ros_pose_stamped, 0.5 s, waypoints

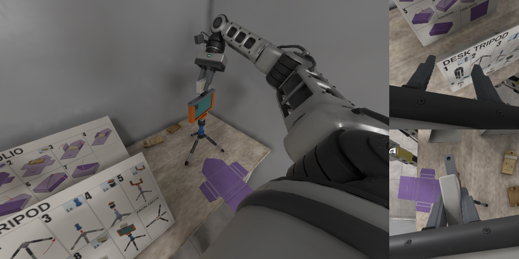R 467 -400 1137, -12 50 -86, 97 22 -1, 21. L 402 298 1094, 40 -32 -86, -62 -78 0, 60. Base. Head -40 40. Camera 105 -55 1338, 59 -49 -64, -64 -77 0
right_pose: {position: {x: 0.4671, y: -0.4000, z: 1.1369}, orientation: {x: -0.601, y: -0.754, z: -0.163, w: 0.209}}
right_gripper: {position: 0.0211}
left_pose: {position: {x: 0.4017, y: 0.2981, z: 1.0943}, orientation: {x: 0.911, y: -0.318, z: 0.249, w: 0.087}}
left_gripper: {position: 0.0599}
base: {forward: 0.0000, left: 0.0000, turn_left: 0.000}
head: {pan: -0.698, tilt: 0.700}

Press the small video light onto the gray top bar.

right_pose: {position: {x: 0.4674, y: -0.3998, z: 1.1090}, orientation: {x: -0.600, y: -0.755, z: -0.160, w: 0.210}}
right_gripper: {position: 0.0008}
left_pose: {position: {x: 0.4015, y: 0.2980, z: 1.0944}, orientation: {x: 0.911, y: -0.318, z: 0.250, w: 0.087}}
base: {forward: 0.0001, left: 0.0000, turn_left: 0.000}
head: {pan: -0.696, tilt: 0.700}
